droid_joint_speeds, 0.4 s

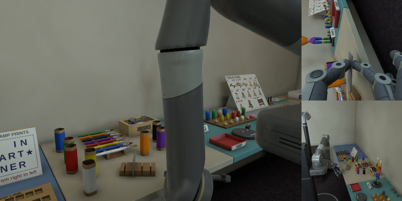R joints -75 61 0 124 -89 77 -17, 351 185 42, 70 -59 -39, -30 24 -92, 0, tips 0 -14 175, 30 94 177, 0 8 178, -30 94 176. Torso joints 746. Base. Camera -154 592 403, 87 -45 -20, -46 -89 0

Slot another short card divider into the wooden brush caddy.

[0.45, -0.60, 0.17, 0.23, 0.27, -0.39, -0.11, 1.00, 0.000, 0.014, -0.006, 0.000, 0.000, 0.000, 0.000, -0.020, -0.010, 0.000, 0.000, 0.000, 0.000, 0.000, 0.000, 0.000]
